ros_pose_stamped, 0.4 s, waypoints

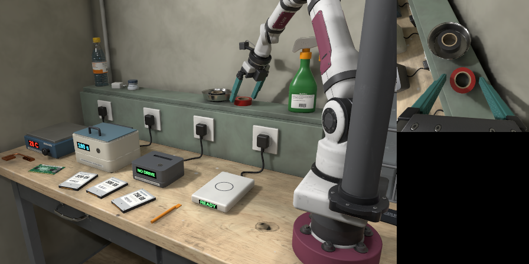R 397 -370 214, 44 -23 -87, -47 -88 -1, 80. Camera -91 629 470, 53 -78 -33, -83 -56 -3
pose: {position: {x: 0.3975, y: -0.3700, z: 0.2141}, orientation: {x: 0.937, y: -0.234, z: 0.250, w: 0.060}}
gripper: {position: 0.0796}

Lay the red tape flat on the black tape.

pose: {position: {x: 0.3997, y: -0.3705, z: 0.2061}, orientation: {x: 0.937, y: -0.228, z: 0.256, w: 0.062}}
gripper: {position: 0.0496}
